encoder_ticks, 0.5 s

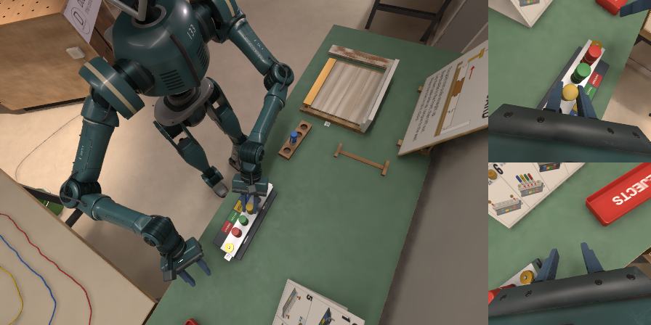R joints 28 62 -31 100 -140 64 42, 549 -430 933, 61 -16 -77, -25 -97 1, 43. L joints 63 0 -78 73 -128 55 15, 521 -176 918, 34 -53 -78, -84 -54 1, 26. Torso joints 436. Base. Camera 695 -250 1663, -37 23 -90, 73 68 -13
2363,2748,1699,3183,451,2772,2529,43,2769,2048,1160,2879,589,2671,2223,26,436,0,0,2048

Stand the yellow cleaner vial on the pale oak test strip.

2363,2748,1699,3183,452,2772,2529,43,2768,2049,1160,2882,587,2671,2225,43,436,0,0,2048
